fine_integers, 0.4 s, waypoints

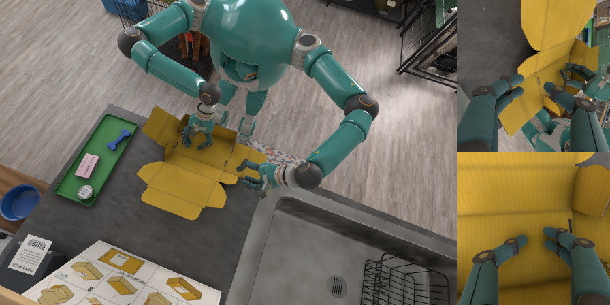R 542 -25 20, 40 -9 -91, 1 -99 10, 26, tips 0 -19 143, 12 23 147, -12 25 145. L 599 187 84, 1 -66 -75, -28 -72 63, 32, tips 0 25 145, 12 -24 147, -12 -24 146. Base. Camera 862 175 829, -39 -8 -92, -37 92 8
54159,-2521,2002,29801,498,6201,2567,0,-1882,14310,1151,2336,14685,-1152,2453,14469,59948,18703,8417,24005,-3436,1413,3186,0,2509,14543,1152,-2378,14662,-1152,-2396,14644,0,0,0

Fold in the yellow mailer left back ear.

54063,-2571,893,29904,498,6040,3161,0,-2437,14501,1151,2323,14691,-1152,2511,14688,63155,18238,3931,23779,-6401,2658,3162,0,2482,14536,1151,-2360,14620,-1151,-2406,14638,13,-6,-3
